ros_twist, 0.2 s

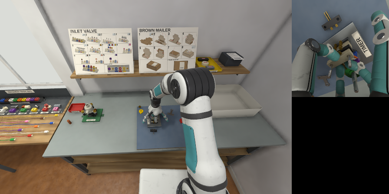R 552 129 98, -5 -3 -100, 100 8 -5, 17, tips 0 -16 131, 89 -29 146, 10 13 132, -10 13 132, -94 -30 144. Base. Camera 25 190 857, 71 1 -71, 2 -100 0

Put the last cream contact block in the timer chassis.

twist: {linear: {x: -0.003, y: 0.000, z: -0.026}, angular: {x: 0.00, y: 0.00, z: 0.00}}
gripper: {position: 0.002}
thumb: {thumb_x: 0.000, thumb_y: 0.000, thumb_z: 0.000}
index: {index_x: 0.000, index_y: 0.000, index_z: 0.000}
middle: {middle_x: 0.000, middle_y: 0.000, middle_z: 0.000}
ring: {ring_x: 0.000, ring_y: 0.000, ring_z: 0.000}
little: {little_x: 0.000, little_y: 0.000, little_z: 0.000}
cmd_vel: {linear: {x: 0.000, y: 0.000}, angular: {z: 0.00}}
